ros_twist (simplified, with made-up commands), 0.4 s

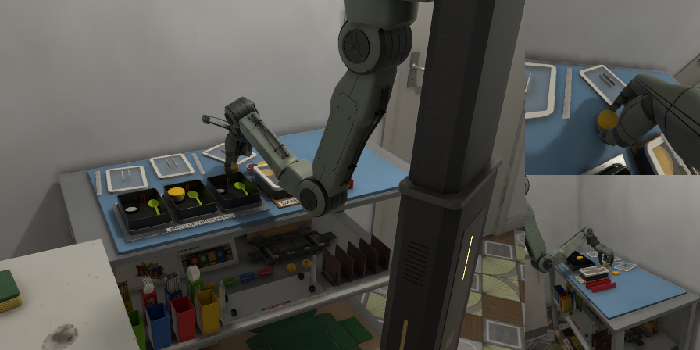R 617 -160 870, 19 9 -98, 40 -92 0, 29, tips 20 20 149, 20 84 150, 8 54 78, -13 51 69. Base. Camera -414 986 1599, 55 -70 -45, -78 -62 1

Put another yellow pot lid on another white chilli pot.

twist: {linear: {x: 0.000, y: 0.000, z: 0.000}, angular: {x: 0.00, y: 0.00, z: 0.00}}
gripper: {position: 0.037}
thumb: {thumb_x: 0.000, thumb_y: -0.017, thumb_z: 0.000}
index: {index_x: 0.000, index_y: 0.017, index_z: -0.001}
middle: {middle_x: 0.000, middle_y: 0.000, middle_z: 0.003}
ring: {ring_x: 0.000, ring_y: 0.000, ring_z: 0.003}
cmd_vel: {linear: {x: 0.000, y: 0.000}, angular: {z: 0.000}}
